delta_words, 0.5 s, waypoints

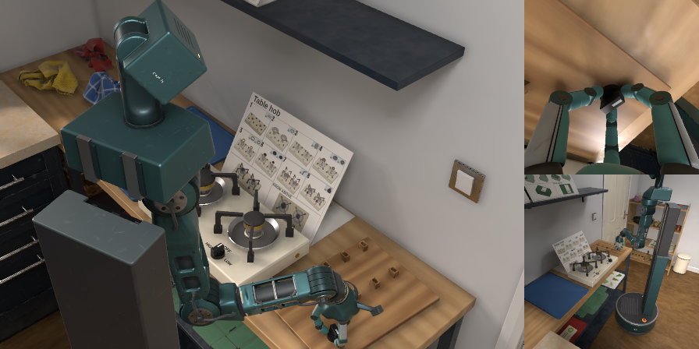R 178 1313 1004, 0 100 0, -76 0 -65, 32, tips 0 -24 152, 22 12 152, -21 12 152. Base. Camera 1343, 0 63 78, 100 0 0

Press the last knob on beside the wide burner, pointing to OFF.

R left 41 up 68 away 27 ccw 8 close 15t500511495i486492494m514492494 B500500500
